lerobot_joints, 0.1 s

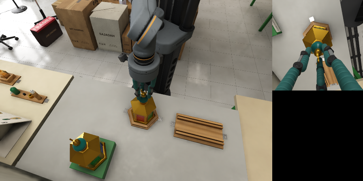R joints -22 -24 19 101 -19 70 -118, 442 312 214, -1 1 -100, -58 -81 -1, 35. Torso joints 777. Base. Camera 681 537 718, -37 -42 -83, -73 69 -2
{"j1.pos": -22.4, "j2.pos": -23.9, "j3.pos": 18.6, "j4.pos": 101.3, "j5.pos": -18.7, "j6.pos": 70.4, "j7.pos": -117.9, "grip.pos": 28, "t1.pos": 776.9, "forward.pos": 0.0, "left.pos": 0.0, "turn_left.pos": 0.0}

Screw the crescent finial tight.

{"j1.pos": -20.2, "j2.pos": -26.9, "j3.pos": 19.5, "j4.pos": 100.0, "j5.pos": -19.0, "j6.pos": 71.4, "j7.pos": -135.2, "grip.pos": 28, "t1.pos": 776.9, "forward.pos": 0.0, "left.pos": 0.0, "turn_left.pos": 0.0}
